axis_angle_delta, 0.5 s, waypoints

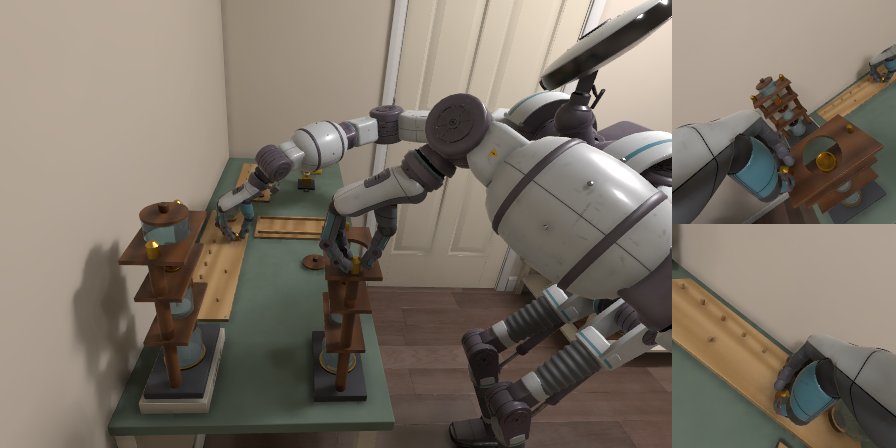R 929 -243 26, 0 -1 -100, 99 13 0, 10, tips 22 41 153, 33 69 154, 9 73 154. L 648 307 318, 1 0 -100, -100 7 -1, 11, tips 21 -40 153, 34 -71 155, 9 -73 154. Base. Camera 745 845 679, -10 -87 -49, -99 7 8

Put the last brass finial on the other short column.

right position: 0.0 0.0 0.0; gripper: 0.0; thumb: 0.0 0.8 -0.2; index: -0.1 -0.3 -0.1; middle: 0.0 -0.5 -0.2
left position: -0.1 0.0 1.1; gripper: 1.4; thumb: 0.0 -0.1 0.0; index: -0.1 0.3 -0.1; middle: 0.0 0.0 0.0
base: 0.0 0.0 0.0
